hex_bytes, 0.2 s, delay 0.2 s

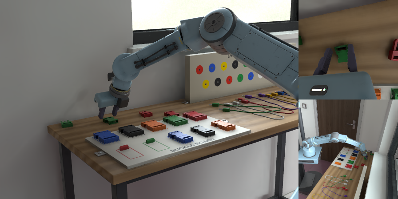R -134 331 1179, -30 86 40, 80 0 59, 41. Base. Camera 1160, -1 24 97, 100 3 0

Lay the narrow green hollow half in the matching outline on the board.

7FA7EB80F8008008006DB800800800
